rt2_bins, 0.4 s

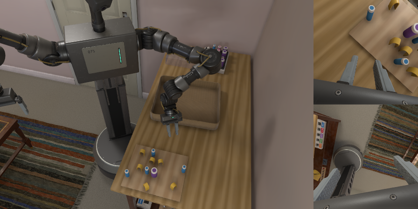R 432 -426 471, 0 0 -100, 0 -100 0, 110. L 500 271 136, 50 -1 -87, -1 -100 0, 33. Base. Camera 1154 -27 1194, -63 19 -75, 29 96 1

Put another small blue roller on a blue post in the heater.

0 128 128 128 128 128 128 0 145 57 116 128 128 99 179 128 128 128
